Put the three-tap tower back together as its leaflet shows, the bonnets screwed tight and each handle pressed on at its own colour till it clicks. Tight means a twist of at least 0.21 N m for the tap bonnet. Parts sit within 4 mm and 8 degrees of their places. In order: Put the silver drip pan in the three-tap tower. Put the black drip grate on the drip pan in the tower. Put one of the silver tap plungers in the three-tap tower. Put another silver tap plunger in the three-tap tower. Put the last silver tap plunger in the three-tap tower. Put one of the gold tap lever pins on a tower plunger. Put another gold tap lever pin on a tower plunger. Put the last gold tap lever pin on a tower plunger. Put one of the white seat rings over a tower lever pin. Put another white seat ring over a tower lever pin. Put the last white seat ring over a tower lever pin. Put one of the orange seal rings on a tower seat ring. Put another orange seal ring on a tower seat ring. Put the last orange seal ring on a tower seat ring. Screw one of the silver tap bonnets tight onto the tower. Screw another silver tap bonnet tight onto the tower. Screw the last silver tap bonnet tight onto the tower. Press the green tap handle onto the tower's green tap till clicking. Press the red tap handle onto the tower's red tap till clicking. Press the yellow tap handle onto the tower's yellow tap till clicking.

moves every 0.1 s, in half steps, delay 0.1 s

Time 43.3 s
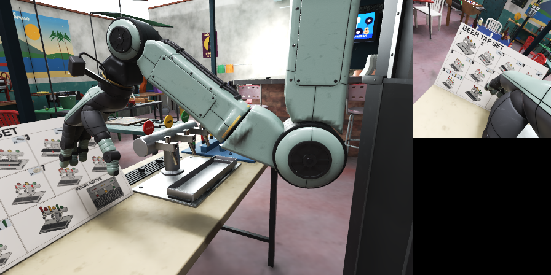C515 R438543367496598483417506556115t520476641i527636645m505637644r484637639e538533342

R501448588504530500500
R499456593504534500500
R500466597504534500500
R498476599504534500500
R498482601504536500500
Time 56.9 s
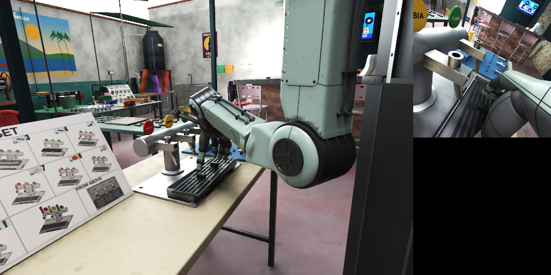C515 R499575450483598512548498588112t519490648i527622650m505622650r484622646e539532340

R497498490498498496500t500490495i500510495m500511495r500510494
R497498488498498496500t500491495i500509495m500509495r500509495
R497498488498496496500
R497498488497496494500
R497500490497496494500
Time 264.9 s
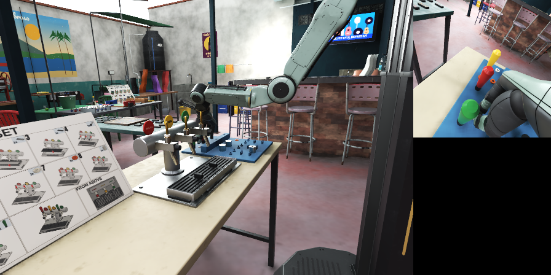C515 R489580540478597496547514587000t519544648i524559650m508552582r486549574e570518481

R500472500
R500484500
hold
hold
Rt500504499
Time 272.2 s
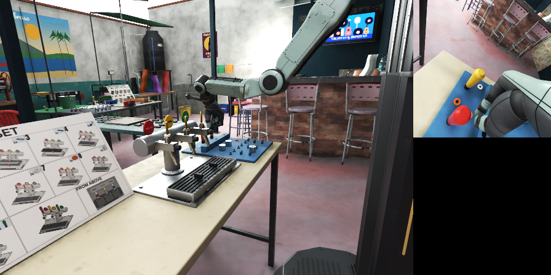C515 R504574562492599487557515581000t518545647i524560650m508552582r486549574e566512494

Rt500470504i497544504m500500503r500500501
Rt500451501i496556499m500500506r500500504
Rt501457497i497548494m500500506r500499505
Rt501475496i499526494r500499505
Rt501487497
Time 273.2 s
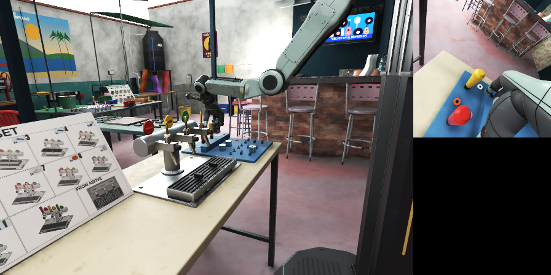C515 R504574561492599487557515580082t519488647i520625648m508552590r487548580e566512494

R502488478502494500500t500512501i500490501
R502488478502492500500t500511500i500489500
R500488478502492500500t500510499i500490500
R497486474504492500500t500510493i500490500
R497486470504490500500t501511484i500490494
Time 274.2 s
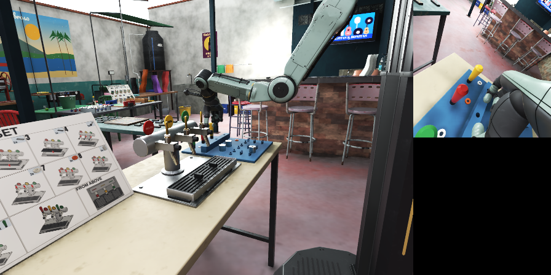C515 R502566548494600493543509590029t522523629i521590633m508552590r487548580e573518484

R477488474504486500500i501490500
R476490476504486500500i501495500
R474492478504488502500t500504500i500495500
R472496481504488502500t500496500i500498499
R472500485504486500500t501498499i501496498m500500497r500500497
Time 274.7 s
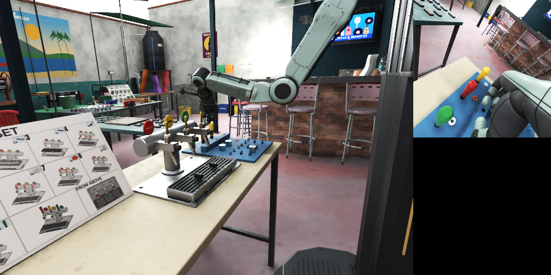C515 R496564541495600496531505595013t522534629i523579631m508552590r487548580e572519480

R475504488502486500500t500499500i500499500m499500500r500501500
R479508492504486500500t500504500m500500501r500500501
R483514496504488500500
R488516497504488500500t500501500i500499500
R490518501504488498500t500502499i500496499m500500497r500500497
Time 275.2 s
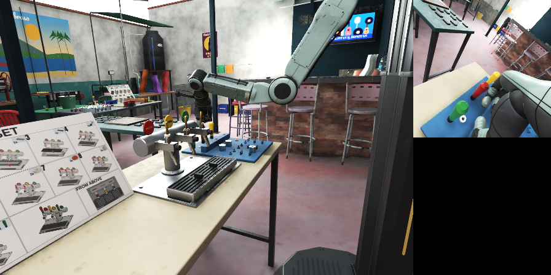C515 R490566538496600499519502598011t522534628i523577630m508552589r487548580e571519478

R492524505504488498500t500502500i500500501m499500500r500501500
R495526507504488498500i500499500m499500500r500500499
R501528508504490498500i500502501m500500502r500500501
R501528508504490500500i500501500
R503528508502492500500r500500501
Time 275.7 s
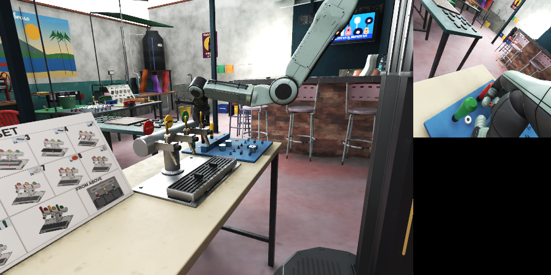C515 R488572539499600502508498600008t522536628i524575631m508552589r487548579e571519478

R503526508502494498500
R501526508502494498500
R501526506502496500500
R502526504502498500500
R502526502502498500500
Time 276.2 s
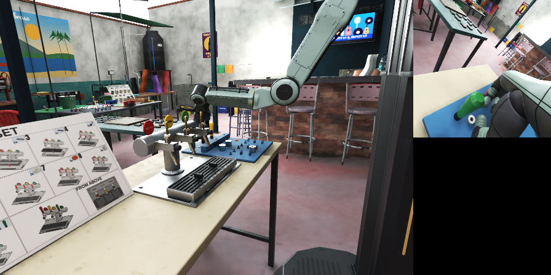C515 R489580541501600504502496600008t522537628i524576631m508552590r487548580e573520478

R500528502
R500522500
hold
hold
hold
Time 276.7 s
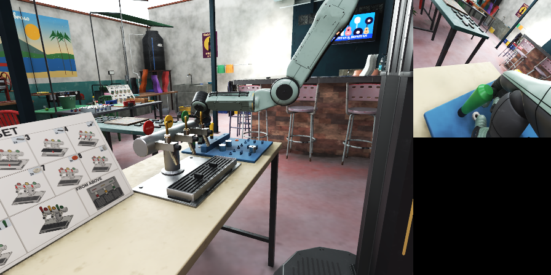C515 R489586542501600505501495600008t522537628i524576631m508552590r487548580e572520478

R500502500
R500508500
R500510500
R500510500
R500510500
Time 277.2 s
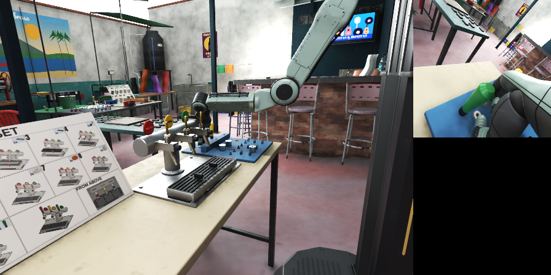C515 R489587542501600505501495600008t522537628i524576631m508552590r487548580e572520478

R500512500
R500512500
R500510500
R500510500
R500508500
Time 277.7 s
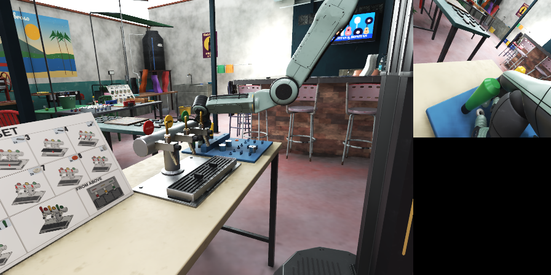C515 R489590542501600505501495600008t522537628i524576631m508552590r487548580e572519478

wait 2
Ri500499500
Rt500504500i500496500
Ri500495500
Ri501495500
Rt500502500i501495500
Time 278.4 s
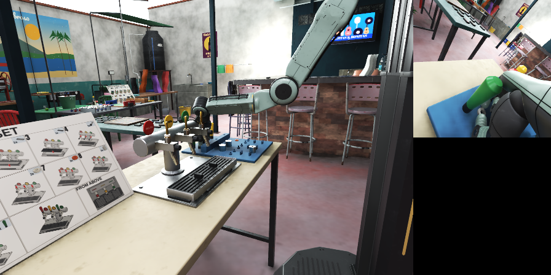C515 R489591542501600505501495600004t522539628i524573631m508552590r487548580e572519478

Rt500498500i500499499
Rt500500499i500498498m500500499r500500499
R500500500t500502498i500497498m500499496r500500496
Rt501504499i501496499
Rt500503499i500497499m500500496r500500496
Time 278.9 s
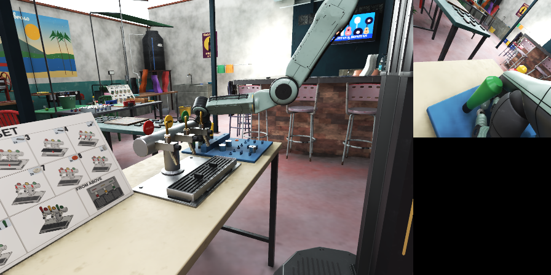C515 R489591542501600505501495600003t522539628i524570630m508552588r487549578e572519478

Rt500502499m500500496r500500497
Rr500501497
Rm500501498
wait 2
R500498500
R500496500
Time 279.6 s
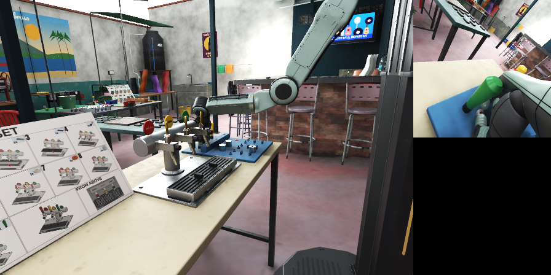C515 R489591542501600505501495600003t522539629i524570631m508552582r487550573e572519478

R500496500
R500494500
R500492500
R500494500
hold
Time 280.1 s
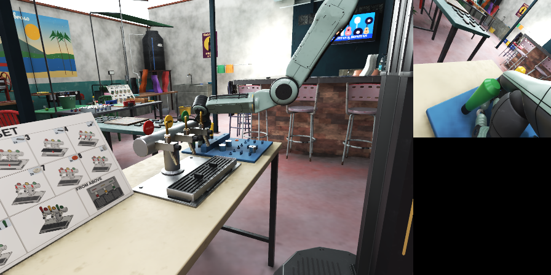C515 R489589542500600505501495600003t522539629i524570631m508553582r487550573e572519478

hold
R500488500
R502474498
R501460492498498500500
R504446483498494500500
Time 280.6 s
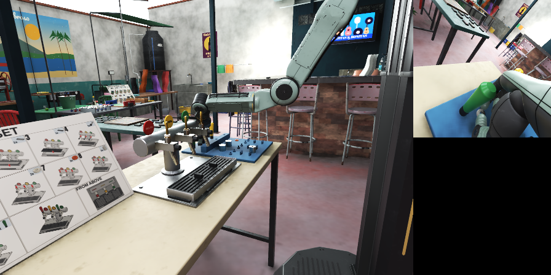C515 R489586542500600505501495600004t522539629i524570631m508553582r487550573e573520478

R507432469498490500500
R510422457498486498500t500503499
R511414447498482498500m500500499
R510410443496482498500t501504499i501496499m500500498r500501499
R506414437496480498500i501496498m500501497r500501498
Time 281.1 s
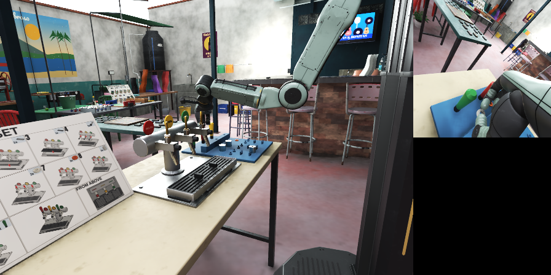C515 R491567532500600503490497599003t522539629i524570631m508553582r487550573e579523474

R501418432496476498500t500505498i501495498m500501497r500501497
R495426424496470498500m500501497r500501497
R490430419496468500500
R487436413494468501500m500500498r500501498
R483440409494468501500
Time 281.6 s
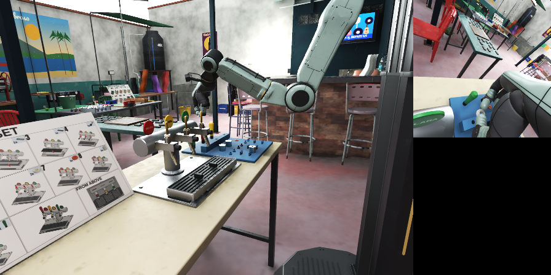C515 R491545513499600501466499594004t522539629i524570631m508554577r486551569e582525469

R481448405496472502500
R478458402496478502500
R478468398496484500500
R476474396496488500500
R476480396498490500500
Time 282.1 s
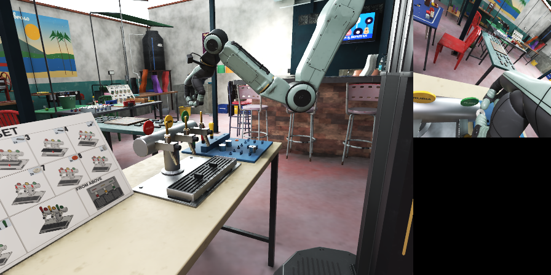C515 R487533490497600498447500585004t522539629i524570631m508554576r486552567e578524463

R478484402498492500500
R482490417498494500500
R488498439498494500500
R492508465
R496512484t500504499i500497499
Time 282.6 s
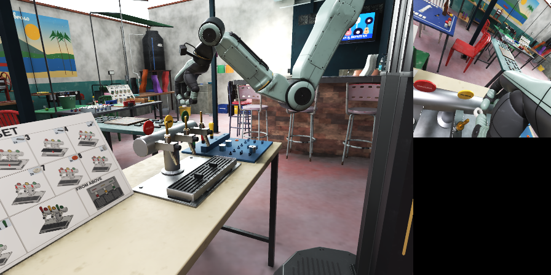C515 R481529463497600497440501580000t522541628i525567630m508554576r486552567e573521454

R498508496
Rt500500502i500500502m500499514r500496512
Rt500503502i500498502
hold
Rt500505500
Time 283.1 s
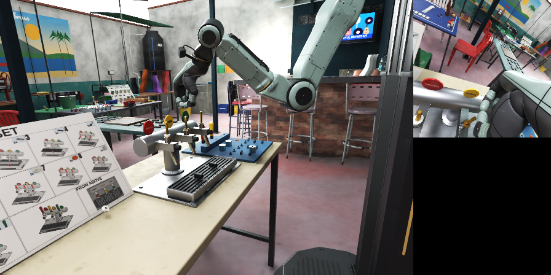C515 R480530461497600496439501580000t522545628i525564631m508552587r487548577e574521454

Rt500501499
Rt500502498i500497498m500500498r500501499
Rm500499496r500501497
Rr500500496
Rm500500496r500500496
